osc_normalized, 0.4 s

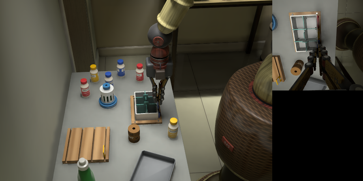R 354 -250 108, 0 1 -100, -92 40 0, 3. Base. Camera 797 497 914, -32 -68 -66, -90 44 -2

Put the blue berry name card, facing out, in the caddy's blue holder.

[-0.034, -0.012, -0.071, -0.002, -0.003, 0.000, 1.00, 0.000, 0.000, 0.000]
